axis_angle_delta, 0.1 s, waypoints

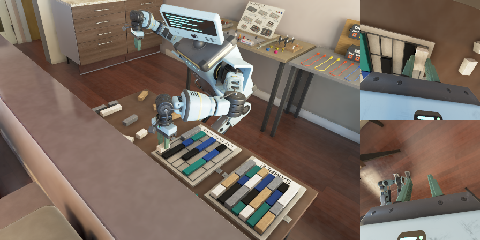R 364 -437 166, 0 1 -100, 0 -100 -1, 41. L 587 448 59, 0 0 -100, 28 -96 0, 27. Base. Camera 996 1269 842, -42 -70 -58, -88 47 6

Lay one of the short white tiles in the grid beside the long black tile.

right position: 0.0 0.1 0.0; rotation: -0.80 0.34 0.49 0.3
left position: 0.0 -0.1 -1.2; rotation: 0.39 -0.12 -0.91 0.6; gripper: 1.9
base: 0.0 0.0 0.0
